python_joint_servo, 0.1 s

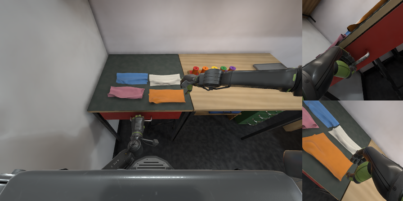R joints 103 52 -123 111 -133 42 -110, 517 -201 928, 6 1 -100, 97 25 6, 38, tips 15 21 124, 21 73 125, 4 73 125, -13 74 121, -28 75 110. L joints -10 13 -42 99 -66 -45 78, 402 63 732, 54 1 -84, -84 0 -54, 0, tips 16 -42 122, 20 -56 124, 5 -56 125, -12 -59 121, -27 -58 109. Torso joints 447. Base. Head 0 54. Camera 96 -1 1406, 58 0 -81, 0 -100 0
right.servo_j([1.790, 0.900, -2.154, 1.944, -2.325, 0.732, -1.928])
right.gripper.move(0.038)
right.move_thumb(0.015, 0.021, 0.124)
right.move_index(0.021, 0.073, 0.125)
right.move_middle(0.004, 0.073, 0.125)
right.move_ring(-0.013, 0.074, 0.121)
right.move_little(-0.028, 0.075, 0.110)
left.servo_j([-0.182, 0.222, -0.740, 1.734, -1.151, -0.779, 1.369])
left.gripper.move(0.000)
left.move_thumb(0.016, -0.042, 0.122)
left.move_index(0.020, -0.056, 0.124)
left.move_middle(0.005, -0.056, 0.125)
left.move_ring(-0.012, -0.059, 0.121)
left.move_little(-0.027, -0.058, 0.109)
torso.move(0.447)
base.move(0.000, 0.000, 0.000)
head.move(0.001, 0.949)

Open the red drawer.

right.servo_j([1.790, 0.901, -2.154, 1.945, -2.326, 0.732, -1.927])
right.move_thumb(0.015, 0.020, 0.124)
left.servo_j([-0.197, 0.226, -0.741, 1.750, -1.160, -0.780, 1.379])
left.move_thumb(0.018, -0.066, 0.110)
left.move_index(0.020, -0.041, 0.118)
left.move_middle(0.005, -0.050, 0.122)
left.move_ring(-0.012, -0.056, 0.120)
left.move_little(-0.027, -0.056, 0.109)
